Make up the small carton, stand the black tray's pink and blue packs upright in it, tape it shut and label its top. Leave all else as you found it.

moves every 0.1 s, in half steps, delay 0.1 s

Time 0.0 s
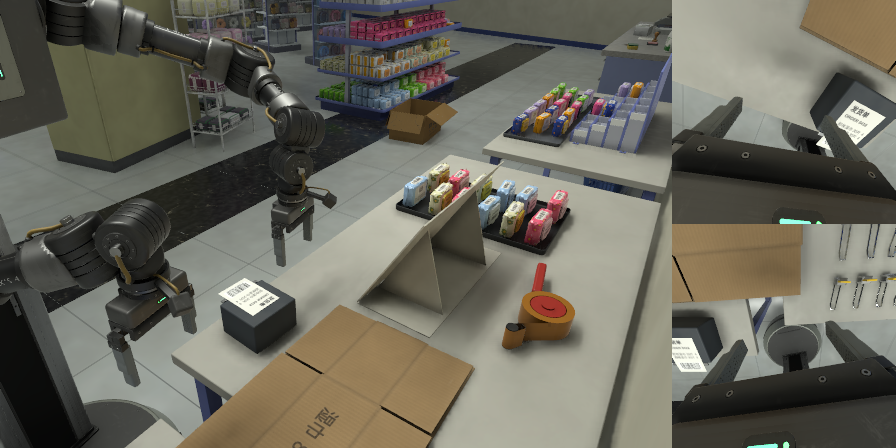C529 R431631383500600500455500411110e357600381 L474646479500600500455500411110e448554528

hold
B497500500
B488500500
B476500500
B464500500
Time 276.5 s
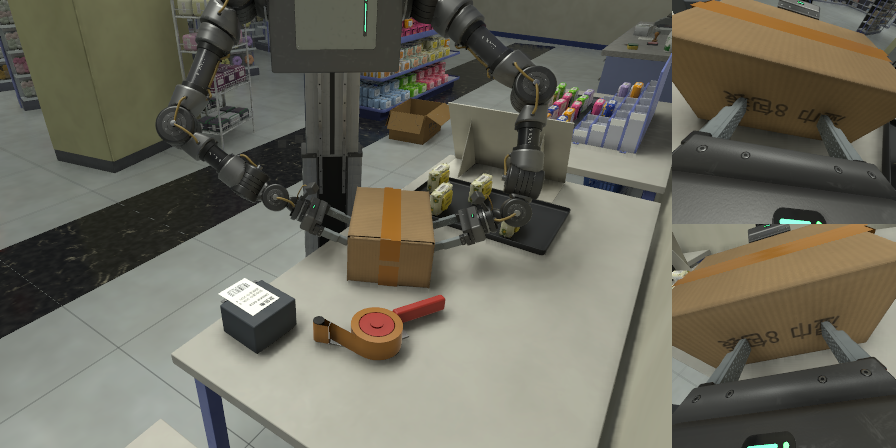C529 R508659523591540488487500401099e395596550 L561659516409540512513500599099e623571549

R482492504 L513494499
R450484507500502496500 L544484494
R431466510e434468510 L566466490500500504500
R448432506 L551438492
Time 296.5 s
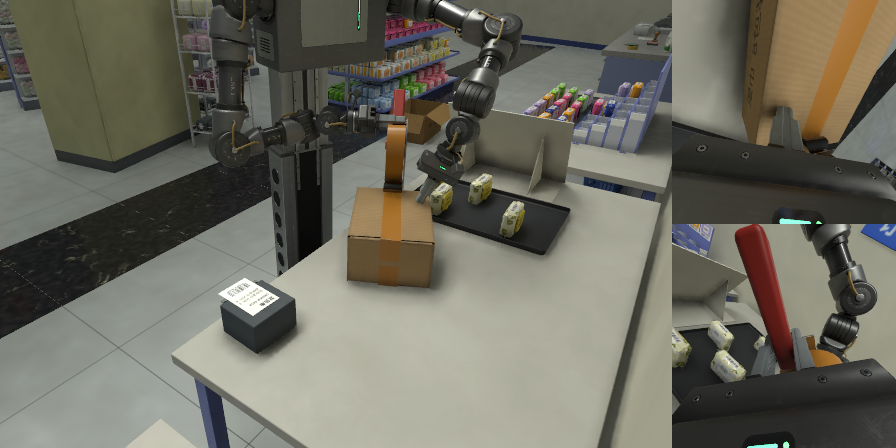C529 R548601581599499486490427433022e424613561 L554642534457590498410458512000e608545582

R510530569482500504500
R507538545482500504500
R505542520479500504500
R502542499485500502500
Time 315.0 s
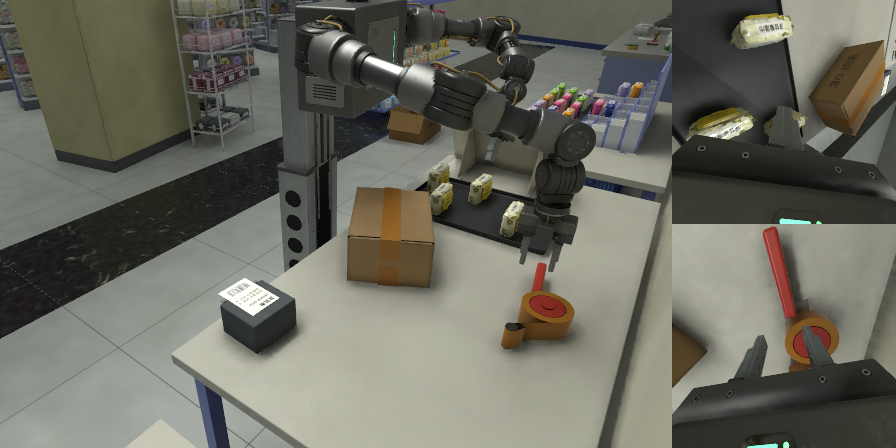C529 R609649466500600500587500450050e553558477 L614632582467580450422447466000e640555675

B493500448
R497500499 B492500442
R497500499 L497500499 B491501437
B490501431
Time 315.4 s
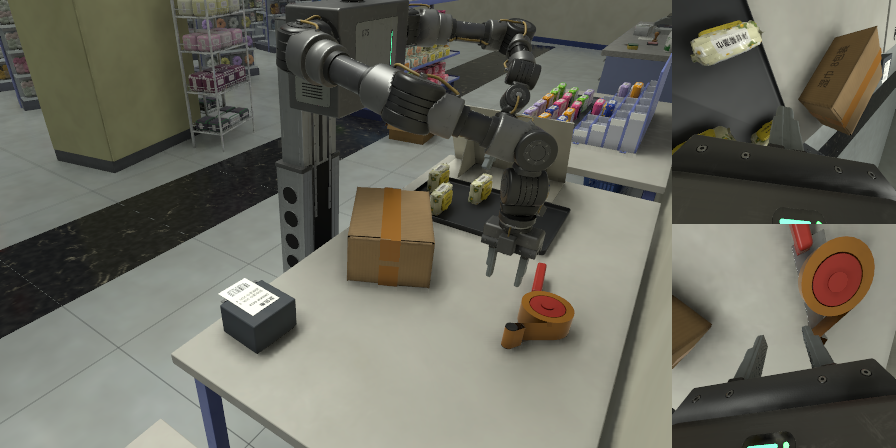C529 R584649453500600500579500438050e531558472 L607632567460580456418447478000e646555655

R497498499 B490501426
B489501423
L499500498 B489501419
R498500501 B488501417
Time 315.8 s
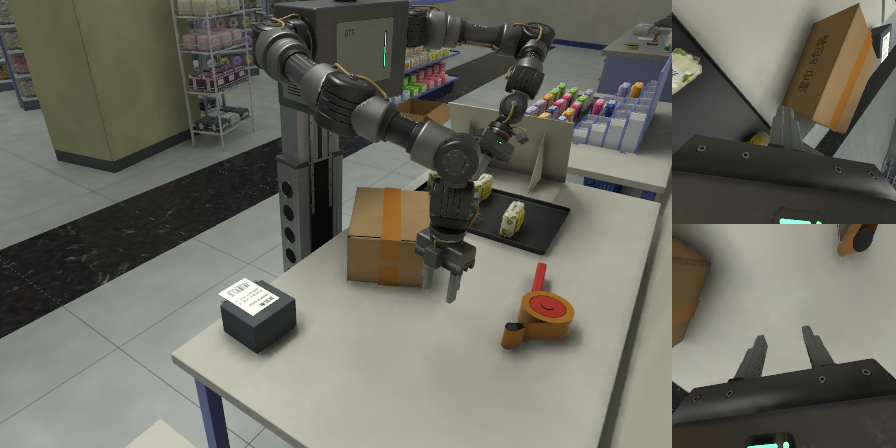C529 R545649441500600500563500423050e497558471 L592632547452580465415447496000e650555625

B488501416
B488501415
B489501415
B489501416
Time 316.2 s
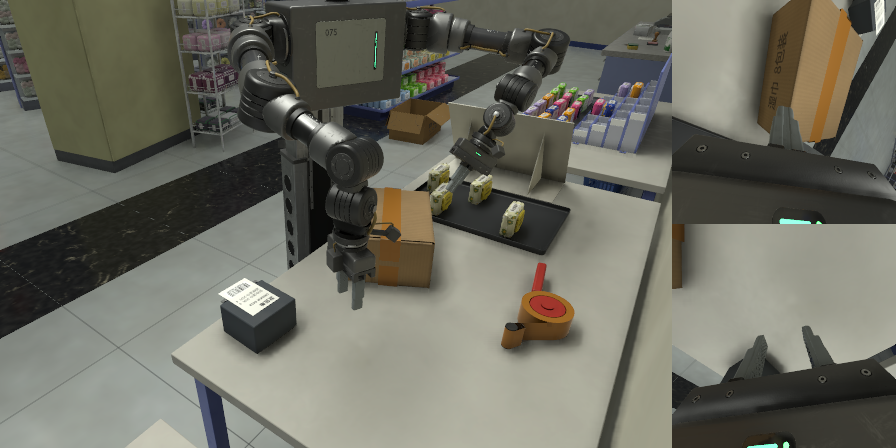C529 R499649439500600500542500409050e459558480 L570632530445580478417447517000e645555591

B489501419
B489501422
L501498502 B489501425
B490501430
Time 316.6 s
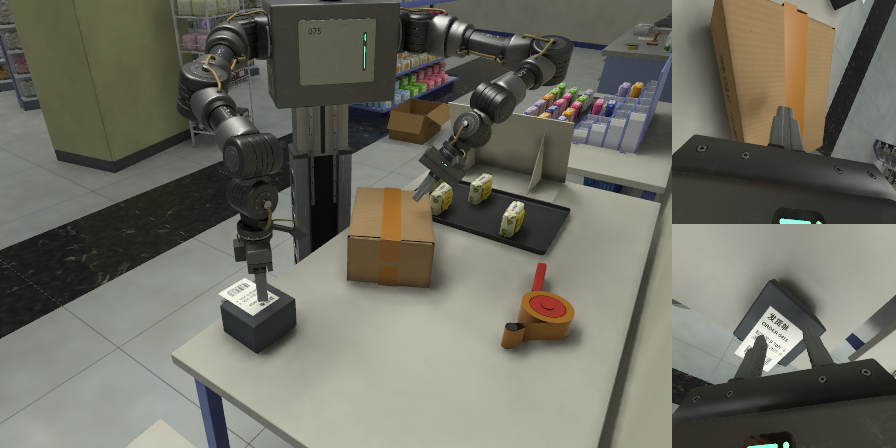C529 R454649447500600500519500402050e426558496 L545632518441580492423447537000e633555559

B491501434
B492501440
R502500499 L503500501 B493501448
B493500454
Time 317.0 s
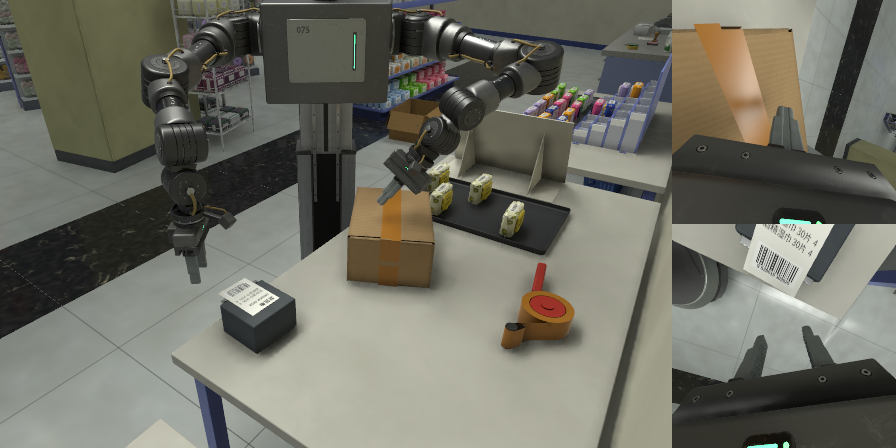C529 R420649462500600500500500400050e402558516 L523632513441580504432447551000e617555536

R504498500 B494500462
B496500469
B497500476
B498500485
